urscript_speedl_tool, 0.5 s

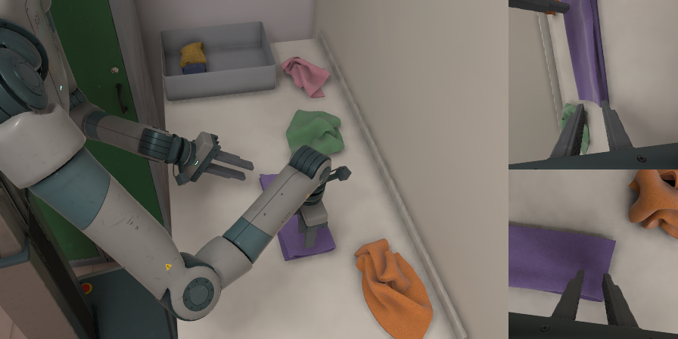R 112 978 690, 4 100 5, 25 4 -97, 33. L -39 953 883, 79 57 20, -56 82 -14, 30. Base. Camera 1029, -1 73 68, 100 1 0

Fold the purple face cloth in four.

speedl(in_tool([-0.001, 0.004, 0.039, 0.00, -0.06, 0.00]), a=5) # right
rq_move(190) # right
speedl(in_tool([0.000, 0.000, 0.000, 0.00, 0.00, 0.00]), a=5) # left
rq_move(196) # left
set_base([0.000, 0.000, 0.000])
